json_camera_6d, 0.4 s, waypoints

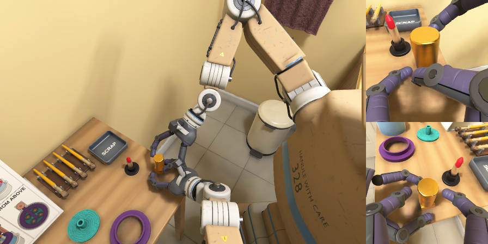R -70 118 677, -61 77 16, -64 -61 47, 48, tips 0 -32 146, 0 32 146. L -71 151 709, -64 -17 75, 68 -56 46, 47, tips 0 32 146, 0 -31 147. Base. Camera 666, 1 -63 -78
{"right": {"position": [-0.070, 0.118, 0.677], "rotation": [-0.464, -0.183, -0.867, -0.640, -0.608, 0.470], "gripper": 0.048, "thumb": [0.000, -0.032, 0.146], "index": [0.000, 0.032, 0.146]}, "left": {"position": [-0.071, 0.151, 0.709], "rotation": [-0.344, -0.809, -0.477, 0.683, -0.564, 0.465], "gripper": 0.047, "thumb": [0.000, 0.032, 0.146], "index": [0.000, -0.031, 0.147]}, "base": [0.000, 0.000, 0.000]}

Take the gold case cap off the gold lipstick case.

{"right": {"position": [-0.070, 0.118, 0.677], "rotation": [-0.463, -0.184, -0.867, -0.640, -0.608, 0.471], "gripper": 0.046, "thumb": [0.000, -0.030, 0.146], "index": [0.000, 0.029, 0.146]}, "left": {"position": [-0.071, 0.151, 0.709], "rotation": [-0.343, -0.809, -0.478, 0.683, -0.564, 0.465], "gripper": 0.046, "thumb": [0.000, 0.032, 0.146], "index": [0.000, -0.031, 0.147]}, "base": [0.000, 0.000, 0.000]}
